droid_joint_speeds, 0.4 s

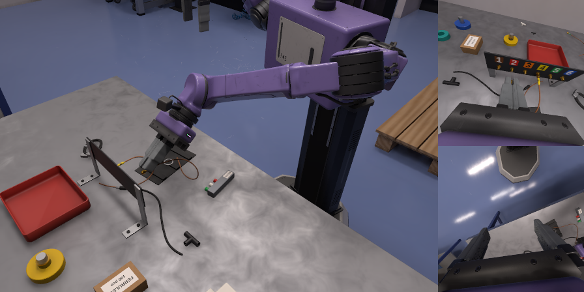R joints 154 42 61 107 97 118 -165, 392 -160 282, 0 0 -100, 0 100 0, 94. L joints 114 29 58 94 -107 -73 -65, 684 158 101, 78 19 -60, 24 -97 0, 4. Torso joints 666. Base. Camera 826 745 623, -38 -68 -63, -87 49 -1

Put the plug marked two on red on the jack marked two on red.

[0.00, 0.00, 0.00, 0.00, 0.00, 0.00, 0.00, 0.00, 0.00, -0.01, 0.00, -0.01, -0.01, 0.00, 0.00, 1.00, 0.000, 0.000, 0.000, 0.000]
